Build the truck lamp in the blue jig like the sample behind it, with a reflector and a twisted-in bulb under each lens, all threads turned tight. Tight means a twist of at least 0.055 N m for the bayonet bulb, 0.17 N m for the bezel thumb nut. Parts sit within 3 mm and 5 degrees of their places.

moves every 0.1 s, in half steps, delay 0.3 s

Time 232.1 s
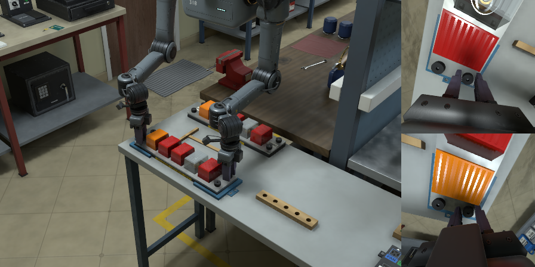C534 R436783652500600500495500400032e456719729 L522782592501600499531500595032e560720662

R499498498500398500500e503500501 L499498498498392501500e500500500
R499500498500398500500e502500499 L500500500498392501500e499500503
R501502502500398500500e500500500 L500500500500390500500e498500501
R500500500500398500500e499498498 L500500500500398500500e499498498
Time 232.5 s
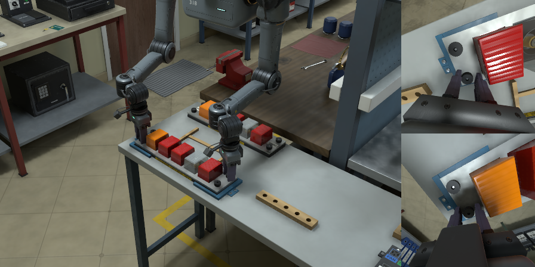C534 R436782652500600500567500426032e456719729 L522783592501600500451501587032e560720662

R500500500500396500500e497498495 L500500500500436500500
R500500500500404500500e493498493 L500500500
R500500500500442500500
R500500500500480500500
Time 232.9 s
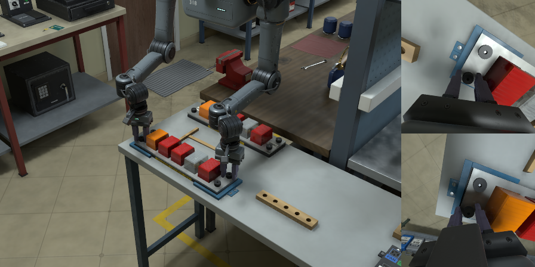C534 R436783652500600500600500494032e455718729 L523783592501600500404501529032e560720662

hold
hold
R499500498500500500485 L500500500500500500486
hold
